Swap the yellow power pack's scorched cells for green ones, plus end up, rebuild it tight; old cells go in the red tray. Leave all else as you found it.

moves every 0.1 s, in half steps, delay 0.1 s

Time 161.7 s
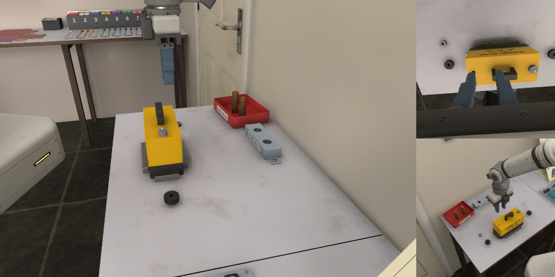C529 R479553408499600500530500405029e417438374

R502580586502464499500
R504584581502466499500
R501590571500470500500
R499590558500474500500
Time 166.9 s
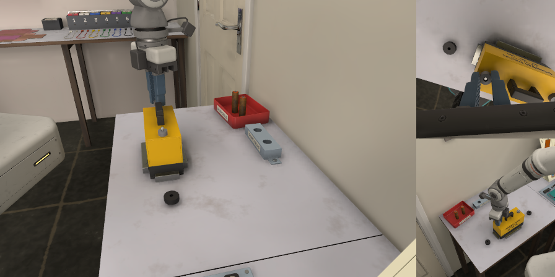C529 R471565408500600500564500423016e417438375

R500510500
R500514500
R500514500501500502510
hold
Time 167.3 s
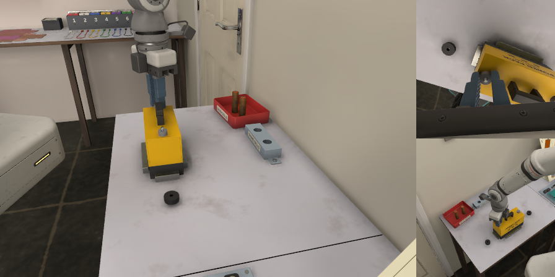C529 R471567408500600500564500423018e419439376

hold
hold
hold
hold
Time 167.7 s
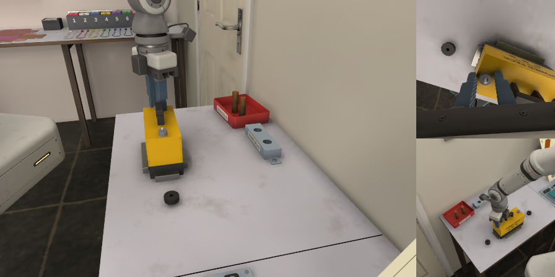C529 R471568408499600500564500423026e419439376

R500482500
R498466505500496500512
R491460527501476497500
R481472552500450500500
R476508574500430500500
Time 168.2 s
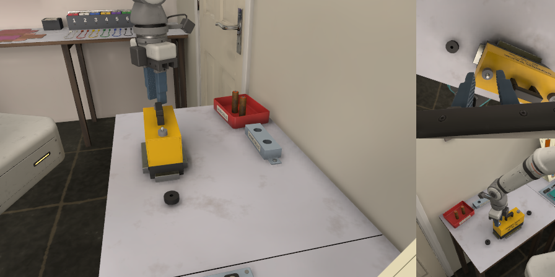C529 R470562412500600500572500430038e415437376

R474546579500424500500
R478580564500430500500
R485590543501444502500
R493576521501464502500
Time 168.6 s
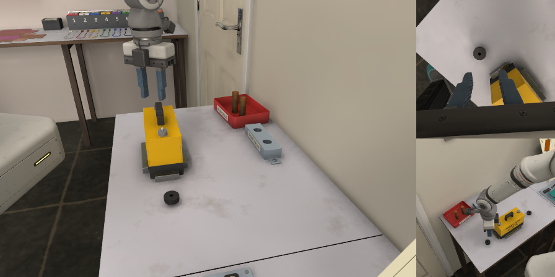C529 R465572426500600499596500473038e421444388

R499552507502480499500
R498524501502490499500
hold
R500500500
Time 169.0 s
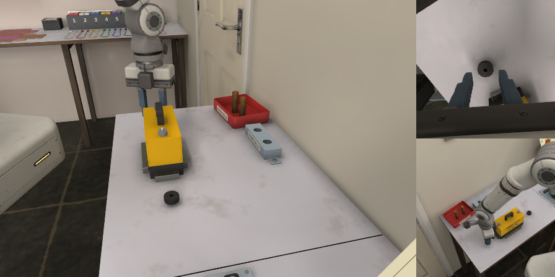C529 R464581427500600500599500487038e425447391

hold
R500502500
R500518500
R500534500
R500540500
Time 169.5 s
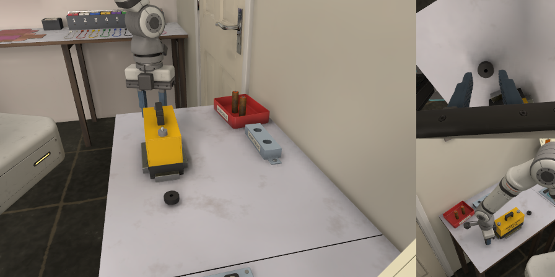C529 R465584427500600500599500487038e427449393

R500532500
R500518500
hold
hold
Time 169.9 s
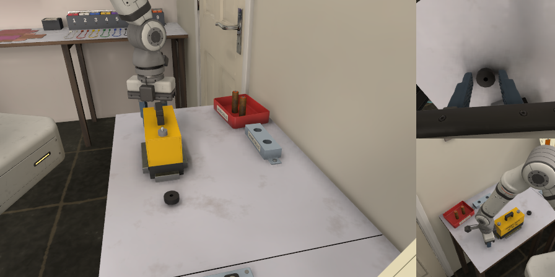C529 R465589427500600500599500487038e429451395

R500500500500500500462
hold
hold
hold
hold
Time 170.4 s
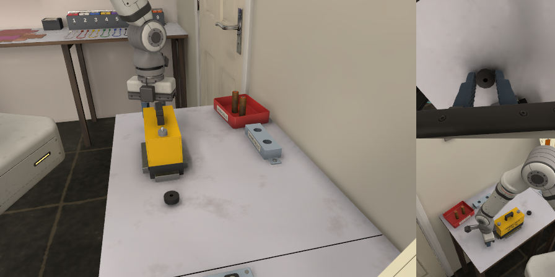C529 R465589427500600500599500487026e429451395

hold
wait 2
R500488500
R499472498500496500500
R502450490500474500500
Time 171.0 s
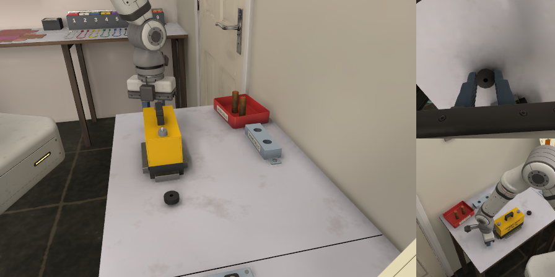C529 R465587427500600500599500488025e428450394

R506432481500446500500
R511416468500418500500
R515410457500402500500
R516410450501394502500
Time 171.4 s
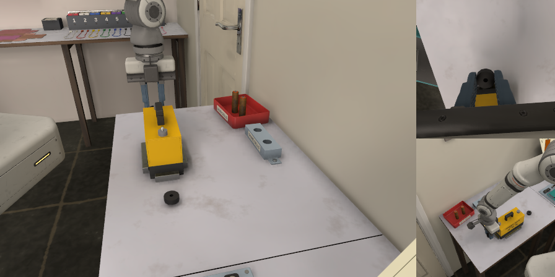C529 R467571422500600500593500538025e420442384

R518416449501392502500
R518424451500394500500
R515434453500402500500
R511456463500426500500
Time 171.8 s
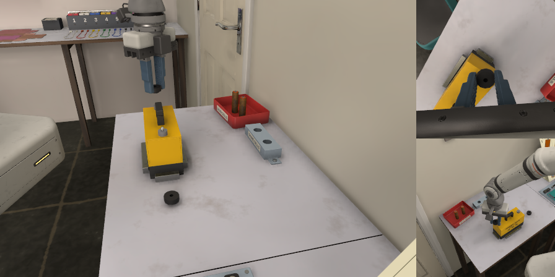C529 R470555411500600500544500590025e412436373

R508476476500452500500
R506492488498476501500
hold
hold
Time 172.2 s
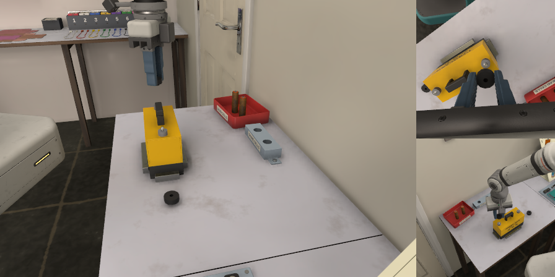C529 R471552408499600500523500597025e410435370

hold
hold
R500516500
R498532501
R498546501
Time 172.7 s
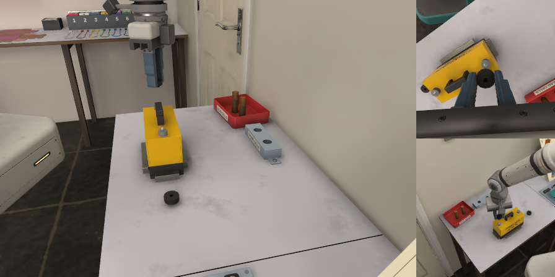C529 R471555408499600500523501597025e412436372

R498548501
R497540499
R500526500
R500512500
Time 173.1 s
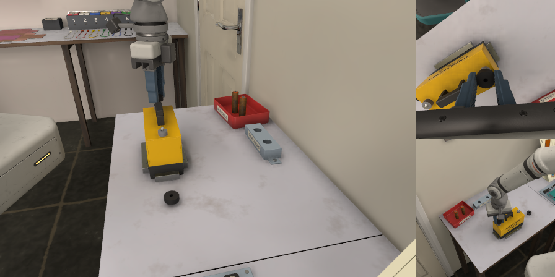C529 R471563408499600499523501597025e417438374

R500504500502500499500
hold
hold
R500504500500526500500
R500504500500556500500
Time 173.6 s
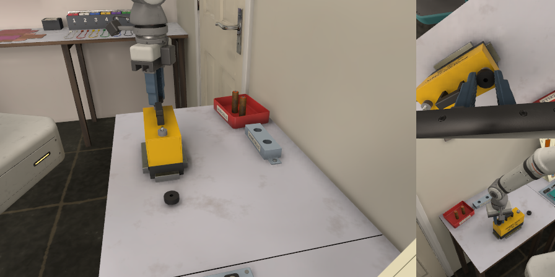C529 R471563408500600500524500597025e417438374

R500504500500584500500
R500504500500602500500
R500504500499612498500
R500504500499614498500
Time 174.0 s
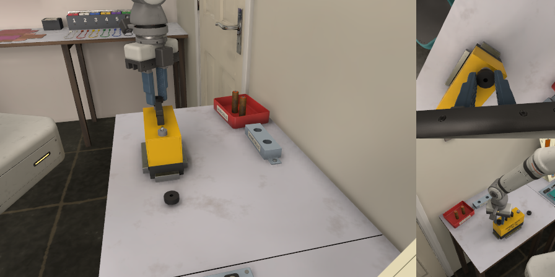C529 R471563408500600500575500566025e417438374

R500504500500614500500
R500504500500614500500
R500504500498614501500
R500504500498614501500
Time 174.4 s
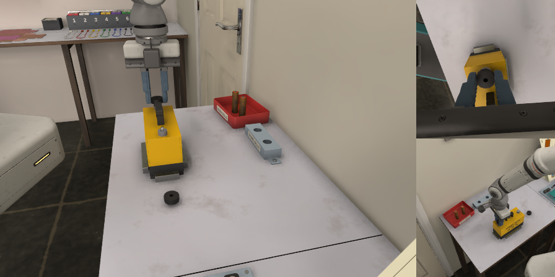C529 R471563408500600500600500493025e417438374

R500504500497616499500
R500504500497616499500
R500504500498614501500
R500504500498614501500
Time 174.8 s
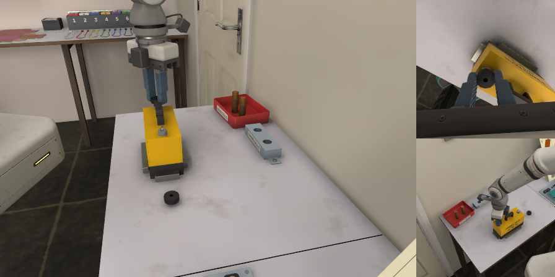C529 R471564408500600500565500424025e417438374

R500504500498614501500
R500504500498614501500
R498504501497614499500
R498504501498614501500
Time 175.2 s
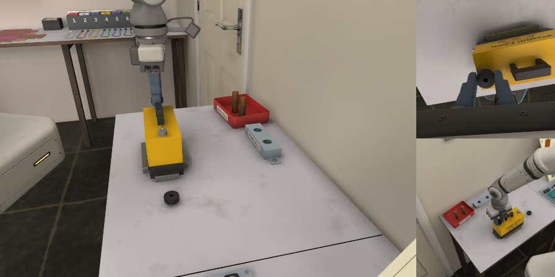C529 R471564408500600501492501400025e417438374

R500504500498616501500
R498504501498616501500
R498504501498614501500
R498504501498614501500
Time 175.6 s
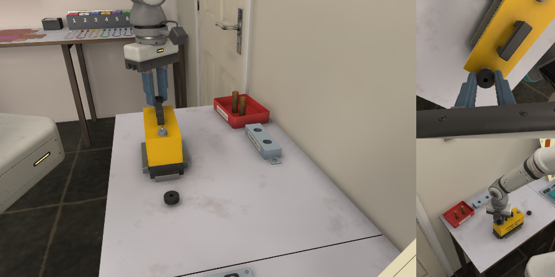C529 R471564408500600501417501444025e417438374

R498504501498614501500
R500504500498614501500
R500504500498614501500
R500504500498612501500
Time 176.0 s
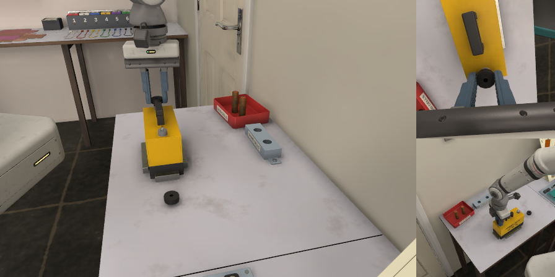C529 R471564408501600501401500510025e417438374

R500504500498598501500
R500504500498576501510
R500504500498544501508
R500504500499518503500
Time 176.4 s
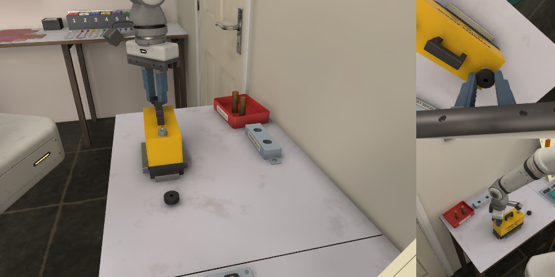C529 R471564408501600500425500566031e417438374

hold
hold
hold
R500500500500472500500
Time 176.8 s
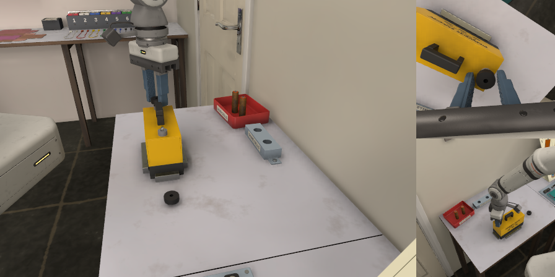C529 R471564408499600500427500568033e417438375

R500500500500442500500
R498500501500412500500
R498498501502394499500
R500498500502384499500
